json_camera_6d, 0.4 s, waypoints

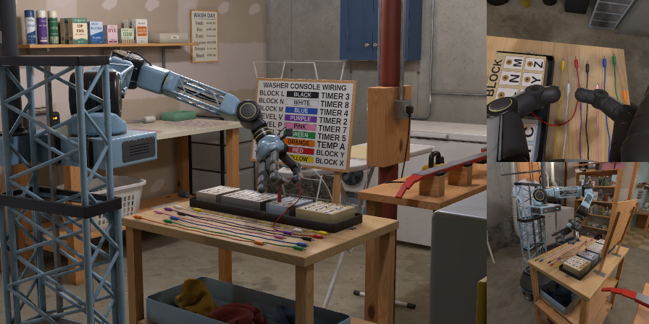R 158 67 2346, 49 81 -31, -63 9 -77, 21, tips 0 -23 158, 30 125 157, 0 21 160, -30 124 157. Base. Camera 607, -1 -99 -16
{"arm": {"position": [0.158, 0.067, 2.346], "rotation": [0.598, -0.579, -0.554, -0.631, 0.087, -0.771], "gripper": 0.021, "thumb": [0.000, -0.023, 0.158], "index": [0.030, 0.125, 0.157], "middle": [0.000, 0.021, 0.160], "ring": [-0.030, 0.124, 0.157]}, "base": [0.000, 0.000, 0.000]}

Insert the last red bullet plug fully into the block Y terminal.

{"arm": {"position": [0.194, 0.159, 2.277], "rotation": [0.689, -0.507, -0.518, -0.575, 0.052, -0.817], "gripper": 0.020, "thumb": [0.000, -0.023, 0.158], "index": [0.030, 0.124, 0.158], "middle": [0.000, 0.021, 0.160], "ring": [-0.030, 0.124, 0.158]}, "base": [0.000, 0.000, 0.000]}
